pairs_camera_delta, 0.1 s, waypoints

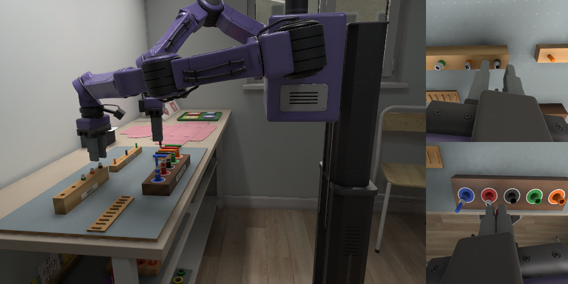R -166 -16 932, 2 96 27, -7 -27 96, 6. L -356 42 963, 3 96 26, 34 -26 90, 25. Base. Camera 1183, -3 -96 -26

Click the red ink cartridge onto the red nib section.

R: position x=+8 y=+26 z=-14 rotation rx=-0.2 ry=+0.2 rz=-0.5 grip=-6 | L: position x=+0 y=+0 z=+1 rotation rx=+0.2 ry=+0.0 rz=+0.4 | base forward=+0 left=+0 turn_left=+0.0
